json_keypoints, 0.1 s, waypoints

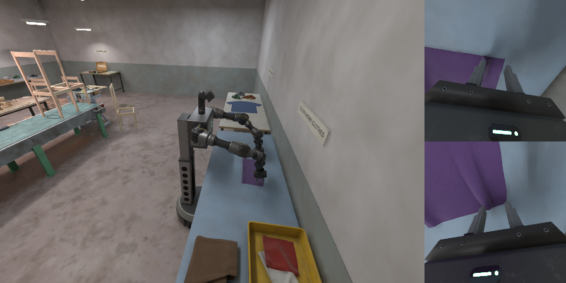R 642 -209 39, 17 -1 -99, 99 -3 17, 42. L 655 182 39, 17 -1 -99, 99 -3 17, 41. Base. Camera 372 -1493 1180, -13 85 -50, 99 16 2
{"right": {"points": [622.2, -208.5, 156.8, 611.9, -208.6, 33.4, 672.6, -210.2, 43.7]}, "left": {"points": [634.8, 182.5, 157.7, 685.2, 181.0, 44.6, 624.6, 182.8, 34.3]}, "base": [0.0, 0.0, 0.000]}

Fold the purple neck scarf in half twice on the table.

{"right": {"points": [610.3, -202.2, 157.0, 601.0, -202.4, 33.4, 661.7, -204.0, 44.2]}, "left": {"points": [622.4, 176.1, 158.0, 674.4, 174.7, 45.6, 613.9, 176.5, 34.4]}, "base": [-0.1, 0.0, 0.001]}
